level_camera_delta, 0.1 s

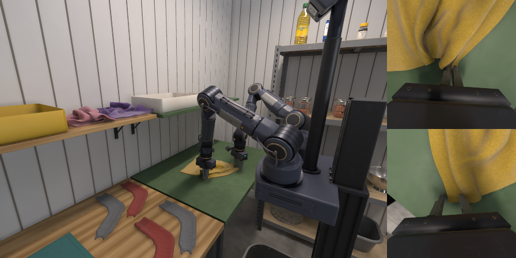R 296 567 1106, 0 100 0, -44 0 90, 37. L 75 569 986, 0 100 0, 82 0 -58, 5. Base. Camera 585, 0 27 96, 100 -1 0

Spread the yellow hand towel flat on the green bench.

R499501501500500500501 L500503499500500500495 B500500500
